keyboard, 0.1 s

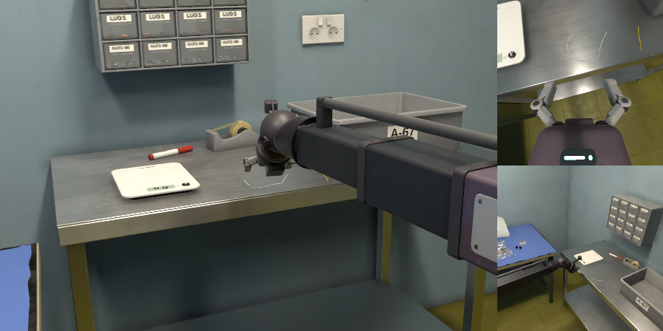R 28 317 1092, -11 56 82, 99 0 13, 70. Camera 1170, -1 28 96, 100 3 0

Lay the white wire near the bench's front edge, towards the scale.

esc
